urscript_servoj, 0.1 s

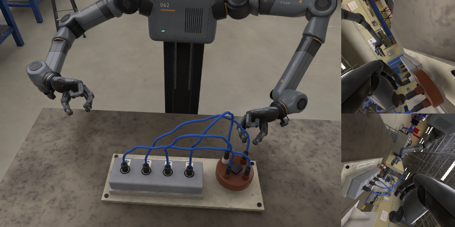R joints 1 66 -10 92 -24 57 3, 572 -299 228, 89 43 -17, -42 90 10, 38, tips 17 20 124, 26 74 125, 6 74 125, -13 40 67. L joints 54 94 -97 112 47 41 -60, 569 270 143, 94 -29 -20, 29 96 0, 18, tips 15 -29 123, 25 -63 124, 6 -63 124, -14 -43 57. Torso joints 645. Base. Camera 1186 76 856, -70 -8 -71, -11 99 0
servoj([0.0141, 1.1570, -0.1829, 1.5976, -0.4173, 0.9905, 0.0569]) # right
rq_move(155) # right
set_thumb([0.017, 0.020, 0.124]) # right
set_index([0.026, 0.074, 0.125]) # right
set_middle([0.006, 0.074, 0.125]) # right
set_ring([-0.013, 0.040, 0.067]) # right
servoj([0.9449, 1.6422, -1.6986, 1.9635, 0.8183, 0.7129, -1.0489]) # left
rq_move(208) # left
set_thumb([0.015, -0.029, 0.123]) # left
set_index([0.025, -0.063, 0.124]) # left
set_middle([0.006, -0.063, 0.124]) # left
set_ring([-0.014, -0.043, 0.057]) # left
set_torso([0.645])
set_base([0.000, 0.000, 0.0000])

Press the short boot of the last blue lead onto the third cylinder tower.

servoj([0.0160, 1.1566, -0.1845, 1.5951, -0.4173, 0.9910, 0.0570]) # right
rq_move(154) # right
set_ring([-0.013, 0.040, 0.066]) # right
servoj([0.9120, 1.8157, -1.6981, 2.1218, 0.7781, 0.7354, -1.0473]) # left
rq_move(155) # left
set_thumb([0.017, -0.019, 0.124]) # left
set_index([0.026, -0.074, 0.125]) # left
set_middle([0.006, -0.073, 0.125]) # left
set_ring([-0.014, -0.042, 0.061]) # left
set_base([0.000, 0.000, -0.0001])
